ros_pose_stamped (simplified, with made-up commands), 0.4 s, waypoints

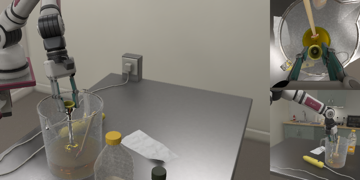R 389 -629 1090, 8 -33 -94, -96 -26 1, 40. Camera 256 -1548 1569, 33 84 -43, 93 -36 1
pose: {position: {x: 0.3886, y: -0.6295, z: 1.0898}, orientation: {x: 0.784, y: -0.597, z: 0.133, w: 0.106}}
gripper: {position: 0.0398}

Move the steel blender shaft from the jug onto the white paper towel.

pose: {position: {x: 0.3888, y: -0.6350, z: 1.1630}, orientation: {x: 0.783, y: -0.597, z: 0.136, w: 0.108}}
gripper: {position: 0.0297}
